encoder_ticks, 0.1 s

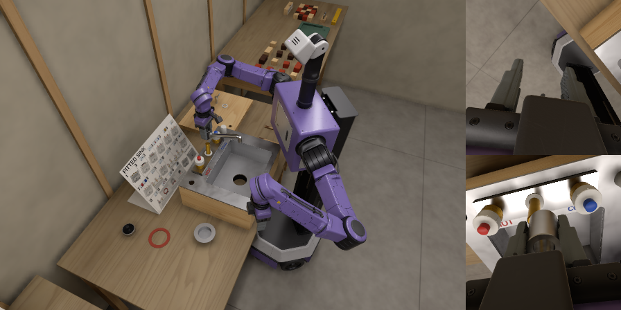R joints 100 37 94 103 61 121 -116, 460 -96 307, -4 1 -100, -61 -79 1, 38. L joints 153 101 53 128 -14 -156 100, 340 400 326, 0 0 -100, 0 -100 0, 51. Torso joints 765. Base. Camera 540 917 1323, -13 -64 -76, -98 20 0
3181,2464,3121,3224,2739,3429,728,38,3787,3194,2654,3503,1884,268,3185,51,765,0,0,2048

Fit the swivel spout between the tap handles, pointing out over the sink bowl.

3162,2432,3121,3209,2737,3400,730,0,3786,3194,2655,3504,1886,268,3187,51,765,0,0,2048
